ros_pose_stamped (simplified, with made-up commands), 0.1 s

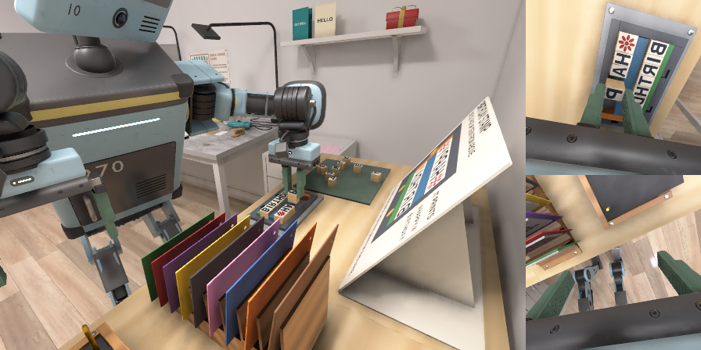R 406 -158 161, -1 0 -100, 0 -100 0, 110. L 414 284 71, 0 0 -100, -98 -22 0, 23. Base. Camera 785 -124 366, -70 59 -41, 67 74 -7
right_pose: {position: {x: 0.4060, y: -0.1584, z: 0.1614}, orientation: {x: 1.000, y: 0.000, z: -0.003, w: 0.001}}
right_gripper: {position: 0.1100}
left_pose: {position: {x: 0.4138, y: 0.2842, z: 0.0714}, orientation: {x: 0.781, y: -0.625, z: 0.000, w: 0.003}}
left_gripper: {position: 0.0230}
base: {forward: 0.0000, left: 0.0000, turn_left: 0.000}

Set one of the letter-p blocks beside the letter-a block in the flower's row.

right_pose: {position: {x: 0.4060, y: -0.1584, z: 0.1613}, orientation: {x: 1.000, y: 0.000, z: -0.003, w: 0.001}}
left_pose: {position: {x: 0.4121, y: 0.2835, z: 0.0544}, orientation: {x: 0.781, y: -0.625, z: 0.002, w: 0.000}}
left_gripper: {position: 0.0170}
